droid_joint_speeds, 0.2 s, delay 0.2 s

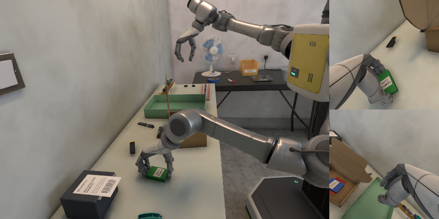R joints 93 71 -64 107 -101 82 -122, 597 -194 1105, 0 0 -100, 100 0 0, 24, tips 15 31 135, 25 71 135, 6 71 135, -11 72 131. L joints 40 43 -33 90 47 -65 16, 750 280 799, 2 -1 -100, -93 37 -2, 68, tips 12 -8 134, 25 -92 135, 7 -92 135, -11 -93 131. Torso joints 643. Base. Camera 678 844 1257, 5 -93 -38, -100 -2 -9

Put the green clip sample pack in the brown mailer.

[0.00, 0.00, 0.00, 0.00, 0.00, 0.00, 0.00, 0.77, 0.000, 0.000, 0.000, 0.000, 0.000, 0.000, 0.000, 0.000, 0.000, 0.000, 0.000, 0.000, -0.01, 0.21, 0.11, 0.44, 0.28, -0.24, -0.06, 0.49, 0.000, 0.000, 0.000, 0.000, 0.000, 0.000, 0.000, 0.000, 0.000, 0.000, 0.000, 0.000, 0.000, 0.000, 0.000, 0.00]
